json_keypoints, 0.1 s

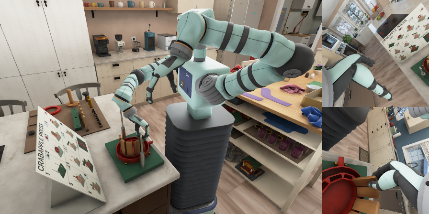R 366 218 124, 14 29 -95, -86 51 2, 5, tips 13 32 105, 19 50 106, 4 49 105. L 312 392 422, 0 0 -100, -91 -42 0, 81, tips 13 10 103, 18 -89 104, 3 -90 105. Base. Camera 433 847 644, -22 -84 -49, -97 24 1
{"right": {"points": [348.9, 183.6, 237.5, 376.9, 211.6, 123.6, 355.7, 224.1, 124.1], "thumb": [13.5, 32.2, 105.0], "index": [18.6, 50.0, 106.1], "middle": [3.9, 48.9, 105.1]}, "left": {"points": [311.8, 392.2, 542.4, 266.0, 370.8, 422.5, 357.4, 412.8, 422.3], "thumb": [12.7, 10.3, 103.3], "index": [17.8, -89.0, 104.3], "middle": [3.4, -89.5, 105.2]}, "base": [0.0, 0.0, 0.000]}

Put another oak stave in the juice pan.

{"right": {"points": [348.4, 183.6, 231.9, 374.5, 212.7, 118.0, 357.3, 222.9, 118.5], "thumb": [14.1, 49.4, 98.6], "index": [17.1, 42.0, 102.6], "middle": [3.3, 41.5, 101.2]}, "left": {"points": [311.3, 392.5, 542.4, 265.5, 370.9, 422.6, 356.9, 412.9, 422.3]}, "base": [0.1, 0.2, 0.000]}
